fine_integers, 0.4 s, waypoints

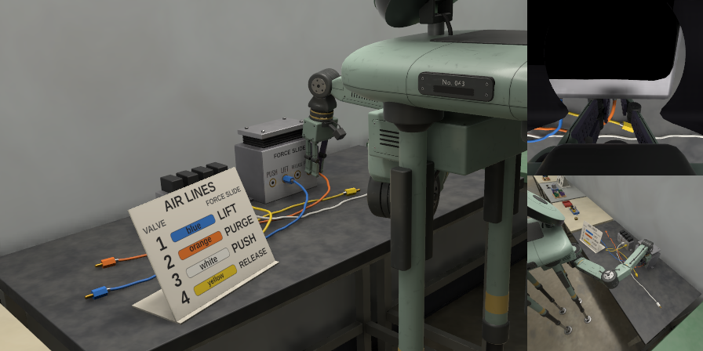R 739 -259 69, 19 0 -98, 2 -100 0, 17. Base. Camera -536 954 593, 75 -60 -29, -64 -77 -7
73883,-25864,6882,-31254,-312,-2999,1651,0,0,0

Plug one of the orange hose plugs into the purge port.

73760,-25799,6888,-31249,-319,-2987,3571,-29,4,-2
